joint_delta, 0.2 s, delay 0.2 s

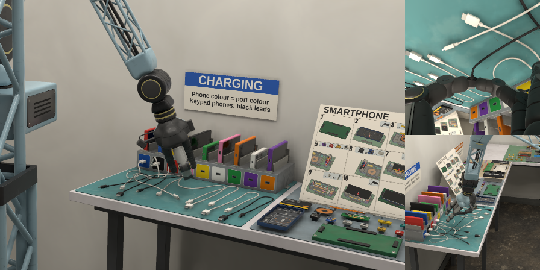R joints -3 57 -33 114 -100 -9 71, 620 -338 57, 12 -35 -93, 96 27 2, 8, tips 0 -18 158, 30 108 170, 0 14 160, -30 96 176. Torso joints 644. Camera -938 -542 495, 97 10 -20, 12 -99 5

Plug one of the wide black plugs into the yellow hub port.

R604452595504527507240492t500516490i500502499m500475484r500503498
